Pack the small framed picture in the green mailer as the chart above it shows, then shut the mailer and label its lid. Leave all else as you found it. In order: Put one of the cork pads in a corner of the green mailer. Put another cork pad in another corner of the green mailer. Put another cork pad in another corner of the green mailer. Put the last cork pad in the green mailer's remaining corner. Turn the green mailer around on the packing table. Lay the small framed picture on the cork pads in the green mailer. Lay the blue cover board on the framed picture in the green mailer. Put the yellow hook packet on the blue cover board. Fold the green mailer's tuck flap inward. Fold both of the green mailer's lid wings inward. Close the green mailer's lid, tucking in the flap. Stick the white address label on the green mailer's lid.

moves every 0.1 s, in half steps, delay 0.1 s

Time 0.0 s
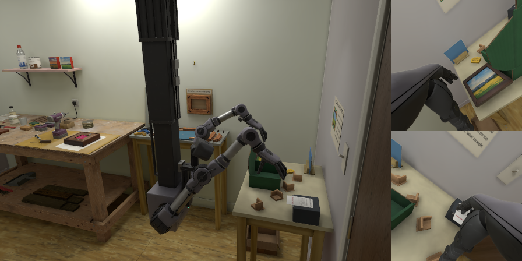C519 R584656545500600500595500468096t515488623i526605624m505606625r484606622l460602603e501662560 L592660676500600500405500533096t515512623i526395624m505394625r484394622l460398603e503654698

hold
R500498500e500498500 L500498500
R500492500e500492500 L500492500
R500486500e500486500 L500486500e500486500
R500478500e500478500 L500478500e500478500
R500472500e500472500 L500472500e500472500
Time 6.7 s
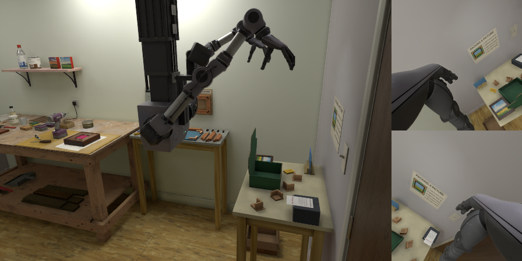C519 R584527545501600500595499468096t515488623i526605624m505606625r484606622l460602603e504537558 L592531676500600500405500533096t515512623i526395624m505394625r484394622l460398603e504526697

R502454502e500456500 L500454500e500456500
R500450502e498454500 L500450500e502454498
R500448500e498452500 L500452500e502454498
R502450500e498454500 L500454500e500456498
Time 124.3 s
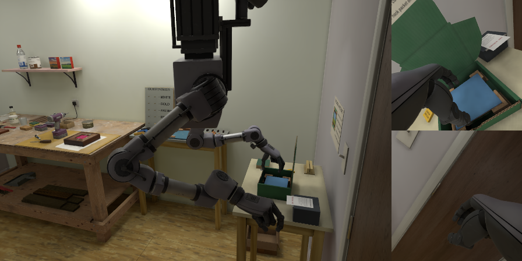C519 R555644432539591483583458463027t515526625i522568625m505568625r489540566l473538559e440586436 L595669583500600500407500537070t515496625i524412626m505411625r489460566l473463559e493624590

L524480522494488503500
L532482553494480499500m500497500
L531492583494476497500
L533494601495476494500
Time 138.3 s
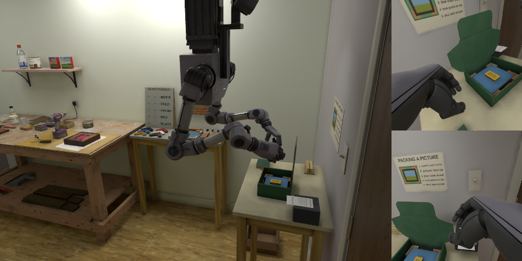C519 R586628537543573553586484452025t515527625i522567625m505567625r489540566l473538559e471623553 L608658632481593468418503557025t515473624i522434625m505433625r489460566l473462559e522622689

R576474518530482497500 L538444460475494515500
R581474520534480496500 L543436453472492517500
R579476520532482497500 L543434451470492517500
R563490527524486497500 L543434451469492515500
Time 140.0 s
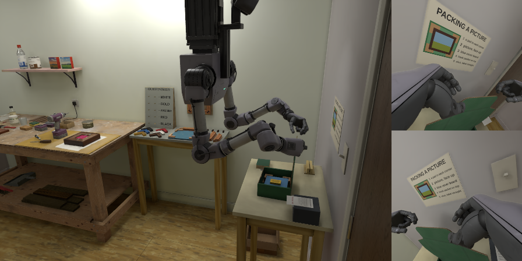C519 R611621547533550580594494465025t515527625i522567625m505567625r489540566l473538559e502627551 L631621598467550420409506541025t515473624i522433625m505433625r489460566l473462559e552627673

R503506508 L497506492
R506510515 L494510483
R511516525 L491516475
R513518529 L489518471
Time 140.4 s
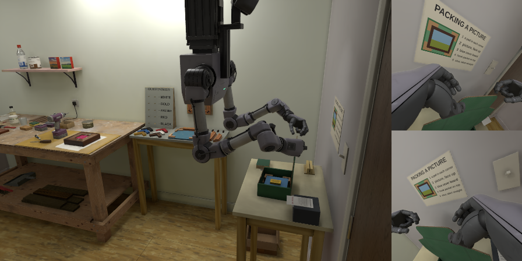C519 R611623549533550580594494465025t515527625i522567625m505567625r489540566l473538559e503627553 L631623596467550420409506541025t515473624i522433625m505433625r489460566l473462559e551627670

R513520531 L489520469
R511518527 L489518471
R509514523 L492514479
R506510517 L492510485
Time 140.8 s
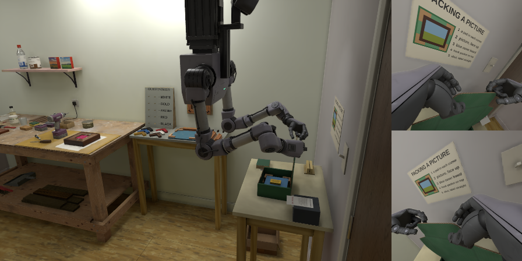C519 R614627555533550580594494465025t515527625i522567625m505567625r489540566l473538559e506628563 L628627589467550420409506541025t515473624i522433625m505433625r489460566l473462559e547628660

R503504510
hold
hold
Rt500503500i500499500m500498500 L500500498t500498500i500501500m500502500
Rt500506500i500496500m500495500 Lt500495500i500504500m500505500
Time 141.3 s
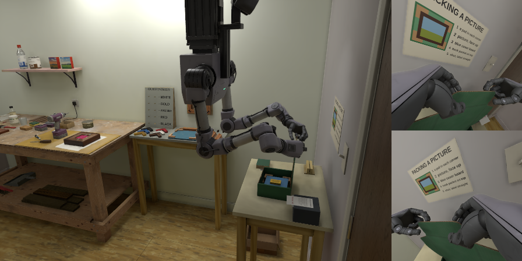C519 R615628557533550580594494465025t515527625i522567625m505567625r489540566l473538559e507627566 L627628588467550420409506541025t515473624i522433625m505433625r489460566l473462559e545627658

Li500504500
Rt500506500i500496500m500495500 Lt500496500i500505500m500505500
Rt500505500i500496500m500495500 Lt500496500i500505500m500505500
Rt500505500i500496500m500495500 Lt500496500i500505500m500505500
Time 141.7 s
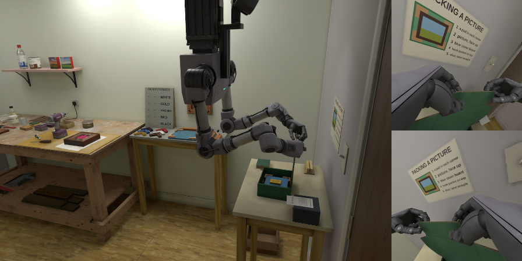C519 R615628557533550580594494465015t515533625i522563625m505562625r489540566l473538559e507627566 L627628588467550420409506541016t515469624i522438625m505439625r489460566l473462559e545627657

Rt500505500i500495500m500495500 Lt500496500i500505500m500505500
Rt500506500i500495500m500495500 Lt500496500i500505500m500505500
Rt500506500i500495500m500495500 Lt500496500i500505500m500505500
Ri500495500m500495500 Lt500496500i499505500m500505500
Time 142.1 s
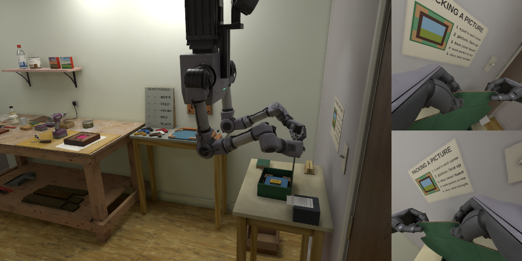C519 R615628557533550580594494465002t515539625i521557625m505555625r489540566l473538559e507627566 L627628588467550420409506541004t515464624i521444625m505445625r489460566l473462559e545627657

Rt500502499i499495500m500500499 Lt500496500i500501500m500501500
Rt501507497i500498499m500497498 Lt500496499i500503499m500502499
Rt501514495i500496498m500495497r500500498l500500498 Lt501490496i500505498m500505497r500500498l500500498
Rt502520492i499493496m500491496r500500497 L500500500t502484493i499509496m500508495r500500497
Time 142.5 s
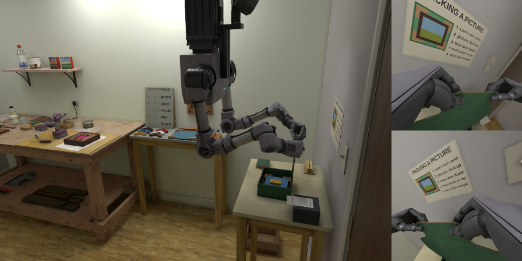C519 R615628557533550580594494465000t515539625i521554626m505554625r489540566l473538559e507627566 L627628588467550420409506541000t515462625i521446626m505447626r489460566l473462559e545627657

R502500500500500498500i499492496r500500497l500500497 L500500500498500498500t502484493m500509495r500500497l500500497
R502502498495500488500r500500497 L502500500495500488500t502484494i499510496r500500497
R502502498492500479500r500500497l500500498 L504502500491500477500r500500497l500500498
R498506500489500471500i499491497r500500497l500500498 L500504502487500469500r500500497l500500498
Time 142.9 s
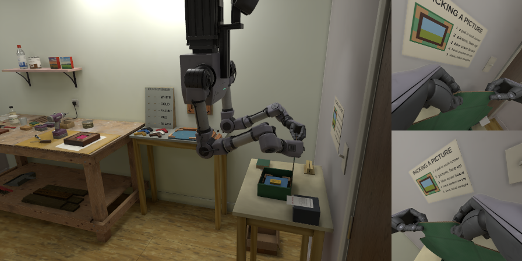C519 R615628557535550579593490465000t515541624i521555625m505553625r489540562l473538556e507627566 L628628588469550419409509541000t515460624i521447625m505448625r489460562l473462556e544628658

R494508501486500467500r500500497l500500498 L494508505486500467500m500507497r500499497l500500498
R490512503486500465500 L490512505486500465500
R488516503486500465500t501517494i499489496r500501498l500501498 L488516505486500465500t500484494r500499498l500499498
R487520505484500465500 L487520505486500465500
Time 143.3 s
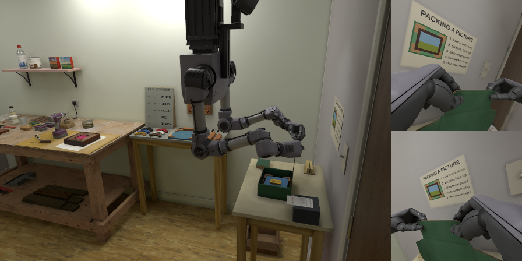C519 R615628557546548575588466468000t516542624i521557626m505553625r489540559l473538554e500628565 L628628588480548415415534539000t517460624i521445626m505450625r488459558l473462554e540628663

R485522508484500465500t499515494i499487495r500501498l500501498 L485524506486500465500t499486495i499514495r500499498l500499498
R485526508486500465500 L483528506486500465500
R485530508486500465500t498513494i499485494r500501499l500501499 L483530506486500465500t497489496i499516494r500499499l500499499
R485530508486500465500 L485530506486500465500m500510495r500499499l500499499
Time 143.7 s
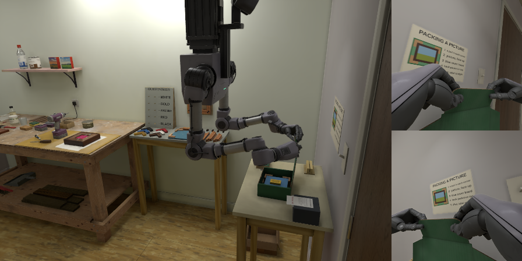C519 R613630557558542570576441472000t517544624i521558626m505554626r488541556l473539552e493628562 L626630588492542409427559533000t518457623i521444627m505448626r488458556l473461552e537628671

R488528505486500465500i499489495m500489494r500502499l500501499 L488528503486502465500t498487495i499512495
R490526505486500465500t500516494i499491497 L490526503486502465500
R490524503484498465500 L490526503486500465500
R492524503484498465500 L492526503486500465500
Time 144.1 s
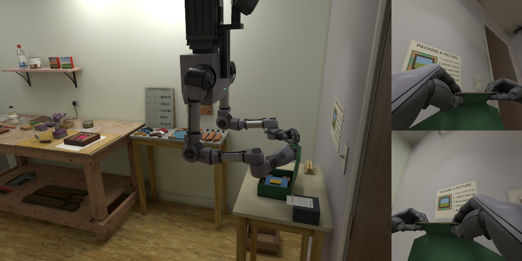C519 R611635558568533565557421480000t515542624i521554625m505555626r488543555l472540551e490627555 L624635589502533406445579527000t515460624i521448625m505446626r488457555l472460551e540627677

R494524503486500465500 L494526503486502465500t500485494i499508496
R496524502486500465500 L496526502486502465500
R496524500486498465500 L496526502484500465500
R498524500486498465500 L498526502484500465500
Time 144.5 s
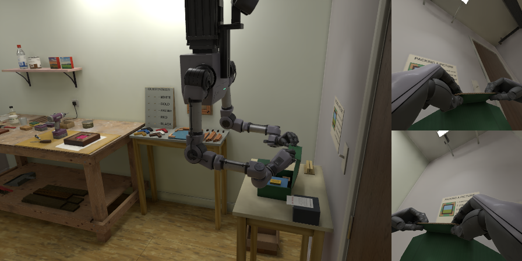C519 R610639559575521562535407489000t514541625i521553625m505556626r488543555l472540551e494627550 L623639590509522403467593517000t515460624i521448625m505446626r488457555l472460551e546627677

R498524500486498463500 L500526500486502465500
R500524500486498465500 L502526500486502465500
R502524498486498465500t503518493i500494497m500487494 L502526500486502465500
R504524498486498467500 L504526500488502467500
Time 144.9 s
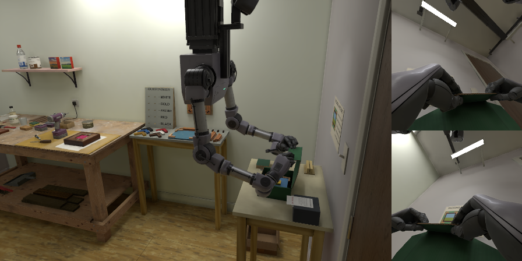C519 R610643559579507561510400500000t514541625i521553625m505556626r488543555l472540551e505626547 L623643590514507401493600506000t515461624i521448625m505445627r488457555l472460551e556626672

R504520498489500473500 L504522500491502473500
R500512500492500485500 L502514500494502483500
R494504503498498498500 L496506502500502496500i499507498m500514493
R479488508506498515500 L481490508508502515500
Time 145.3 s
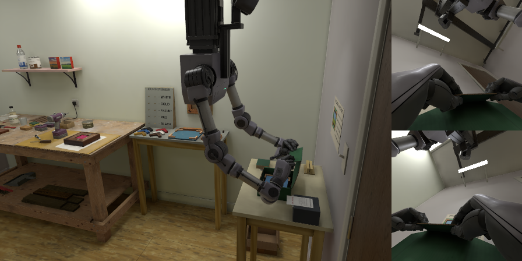C519 R612646558580497560490401508000t514541625i521553624m505556626r488543555l472540551e518624543 L624646589514496401513599498000t514460624i521448625m505445627r488457555l472460551e568623665

R465472514511498529500 L465474514513502531500
R456464517516498537500 L454466519516502538500
R462460516516500538500t502513495i500496498m500490495 L460462516516500538500t501488496i500505498m500510495
R469460513516500538500t500505499i500498500m500497499 L469462513514500539500t500496499i500502500m500503499
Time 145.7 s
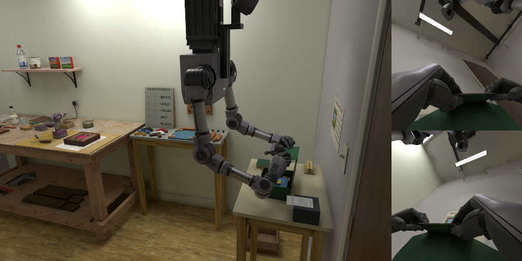C519 R606642561579506561506400501000t514541625i521553624m505555626r488543555l472540551e501627548 L618642592513506401496600506000t514461624i521448625m505446626r488457555l472460551e553627674

R471464511516500535500t499500500i500499500m500501500 L471466513512500535500t499500500i500500499m500499500
R483478506510502521500t499499500i500500499m500502501 L483480506508500521500t499501500i500500499m500498501
Ri500500499m500502500 Li500499499m500498500
Rt500500499i500501499m500502500 L500498500t500501500m500497500
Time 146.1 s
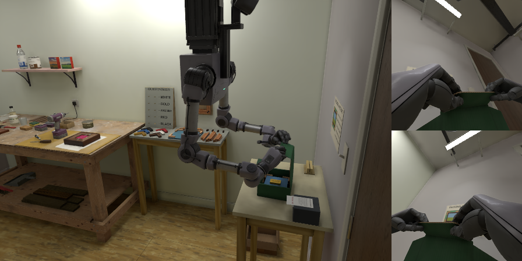C519 R600636563576518562530405492001t514539625i521555625m505555626r488543555l472540551e485626552 L613636594510518402473595515001t514462625i521446625m505446626r488457555l472460551e539626683

R502498500t500498499i500503500m500504500 Lt500503500i500498500m500496500
Rt500492499i501508500m500506500r500499503l500499502 Lt500507499i501492500m500493499r500501503l500501502
R500500500t501489500i501511501m500508500r500499505l500499504 Lt500509499i501489500m500491499r500501505l501502505
Rt501489500i501511501m500509500r500499505l500499505 Lt501510500i501489500m500491499r500501506l501502505
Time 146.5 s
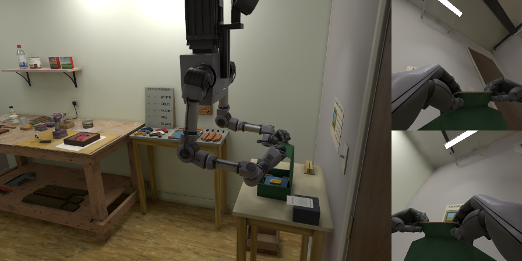C519 R600636563576518562530405492008t514536624i521559624m505560626r488543556l472540551e484626552 L613636594510518402473595515009t514466624i521443625m505441626r488457556l472460551e538626683

Rt501494500m500506500r500499505l500499505 Lt501506500m500494500r500501506l500501505
Ri500502500r500499505l500499504 Lr500501505l500500504
R500500498500500502500i500499500r500499504l500499503 L500500502500500502500r500501504
R491492487505500513500r500499503 L504492516505500513500
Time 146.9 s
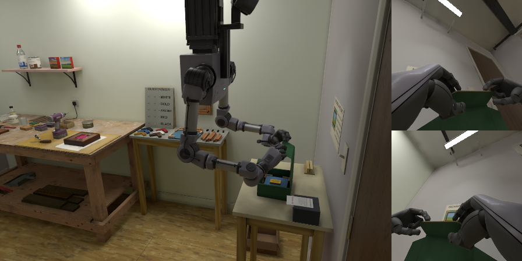C519 R600636563576518562530405492028t515526624i522569625m505568626r489541563l473538557e484626552 L613636594510518402473595515027t515474624i522432625m505432625r489459564l473462558e539626683

R479484474511500527500 L505484532511500527500
R468478461514500533500l500500501 L503476550514500535500
R461474456516500535500 L502474558514498535500
R472480463515498531500 L504478542513498529500
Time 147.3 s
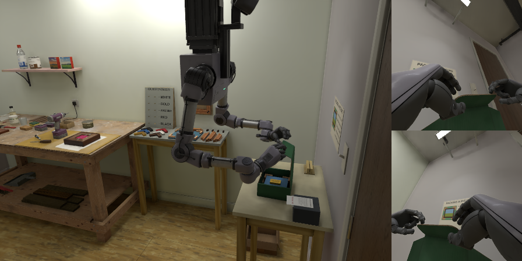C519 R596633558572526564545412486027t515526624i522568625m505568626r489540566l473538559e476624547 L614633600506526404458588522028t515475624i522432625m505432625r489460566l473462559e536623692

R487492469515496527500 L510486521513498525500
R499508468517496524500 L519496512513496523500
R500520464519496528500 L522504514513496525500
R500526464521496528500 L524510516511496529500
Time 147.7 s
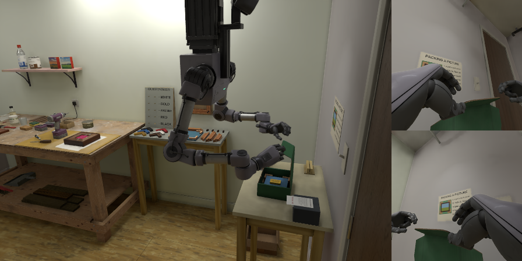C519 R592631550564533569563425478027t515526624i522568625m505568626r489540566l473538560e470620538 L616630607501537407441575529028t515475624i522432625m505432625r489460566l473462559e536619702

R500528464523498528500 L528512519507494531500
R502528464525500527500 L531514523504494534500
R503528468527502525500 L531516525498494534500
R503524472529502523500 L531518525494494535500
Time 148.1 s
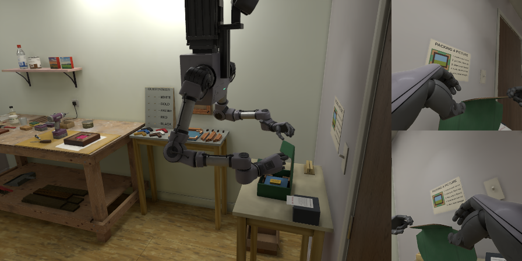C519 R592637543556533576577445468027t515526624i522568625m505568626r489540566l473538560e471618533 L621633611495541409425558531028t515475624i522432625m505432625r489460566l473462559e537619704

R503524475530504521500 L531520523489496533500
R506522479530504519500 L526524517487496532500
R506520483532502517500 L524528514485498532500
R508522483534502514500 L521532510483500532500
